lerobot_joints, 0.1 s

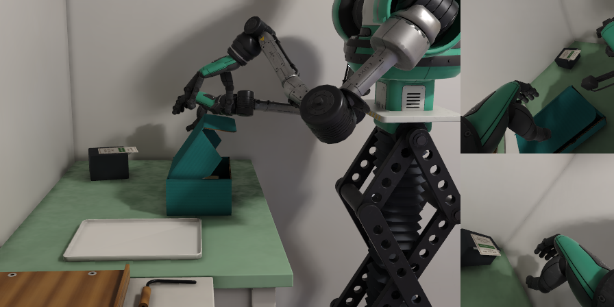R joints -2 21 -13 107 -55 -56 74, 525 -340 165, 57 -42 -70, 57 -41 71, 50, tips 15 14 124, 21 80 126, 4 79 125, -12 80 122, -27 82 109. L joints 41 13 -53 113 10 -96 48, 449 -40 248, 10 -2 -99, -98 18 -10, 74, tips 15 -2 125, 21 -91 126, 4 -92 125, -13 -92 122, -27 -91 109. Torso joints 406. Base. Camera 477 1439 460, -5 -97 -22, -100 5 0
{"right_j1.pos": -1.9, "right_j2.pos": 20.6, "right_j3.pos": -13.0, "right_j4.pos": 106.8, "right_j5.pos": -54.9, "right_j6.pos": -56.4, "right_j7.pos": 73.7, "right_grip.pos": 52, "right_thumb_x.pos": 15.0, "right_thumb_y.pos": 14.3, "right_thumb_z.pos": 124.2, "right_index_x.pos": 21.1, "right_index_y.pos": 79.7, "right_index_z.pos": 125.8, "right_middle_x.pos": 3.8, "right_middle_y.pos": 79.1, "right_middle_z.pos": 125.4, "right_ring_x.pos": -12.2, "right_ring_y.pos": 79.6, "right_ring_z.pos": 121.6, "right_little_x.pos": -27.3, "right_little_y.pos": 81.7, "right_little_z.pos": 109.4, "left_j1.pos": 41.1, "left_j2.pos": 12.6, "left_j3.pos": -52.6, "left_j4.pos": 113.4, "left_j5.pos": 10.3, "left_j6.pos": -96.4, "left_j7.pos": 47.8, "left_grip.pos": 78, "left_thumb_x.pos": 15.1, "left_thumb_y.pos": -1.9, "left_thumb_z.pos": 124.6, "left_index_x.pos": 21.2, "left_index_y.pos": -91.1, "left_index_z.pos": 125.5, "left_middle_x.pos": 4.1, "left_middle_y.pos": -91.7, "left_middle_z.pos": 125.3, "left_ring_x.pos": -12.5, "left_ring_y.pos": -91.8, "left_ring_z.pos": 121.8, "left_little_x.pos": -26.8, "left_little_y.pos": -90.5, "left_little_z.pos": 108.7, "t1.pos": 406.0, "forward.pos": 0.0, "left.pos": 0.0, "turn_left.pos": 0.0}

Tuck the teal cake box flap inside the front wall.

{"right_j1.pos": -1.7, "right_j2.pos": 21.1, "right_j3.pos": -12.5, "right_j4.pos": 106.5, "right_j5.pos": -54.4, "right_j6.pos": -55.9, "right_j7.pos": 73.7, "right_grip.pos": 52, "right_thumb_x.pos": 14.9, "right_thumb_y.pos": 14.6, "right_thumb_z.pos": 124.1, "right_index_x.pos": 21.3, "right_index_y.pos": 78.9, "right_index_z.pos": 124.9, "right_middle_x.pos": 3.8, "right_middle_y.pos": 78.4, "right_middle_z.pos": 125.4, "right_ring_x.pos": -12.2, "right_ring_y.pos": 79.0, "right_ring_z.pos": 121.6, "right_little_x.pos": -27.3, "right_little_y.pos": 80.9, "right_little_z.pos": 109.1, "left_j1.pos": 38.8, "left_j2.pos": 13.4, "left_j3.pos": -54.1, "left_j4.pos": 111.8, "left_j5.pos": 9.6, "left_j6.pos": -94.2, "left_j7.pos": 48.9, "left_grip.pos": 77, "left_thumb_x.pos": 15.3, "left_thumb_y.pos": -2.2, "left_thumb_z.pos": 124.7, "left_index_x.pos": 21.2, "left_index_y.pos": -91.3, "left_index_z.pos": 125.5, "left_middle_x.pos": 4.1, "left_middle_y.pos": -91.4, "left_middle_z.pos": 125.6, "left_ring_x.pos": -12.5, "left_ring_y.pos": -92.0, "left_ring_z.pos": 121.8, "left_little_x.pos": -27.9, "left_little_y.pos": -92.8, "left_little_z.pos": 108.1, "t1.pos": 406.6, "forward.pos": -0.1, "left.pos": 0.0, "turn_left.pos": 0.0}
